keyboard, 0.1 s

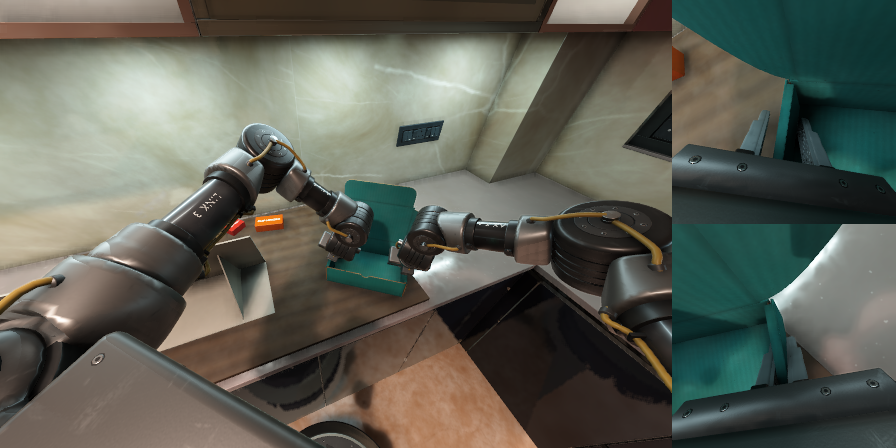R 219 577 454, 13 86 48, 97 -1 -25, 9. L -5 571 517, -11 78 62, 90 34 -27, 38. Base. Head 22 42. Camera 615, 0 66 75, 100 0 0

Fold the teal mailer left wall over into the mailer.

R> x9 L> x1
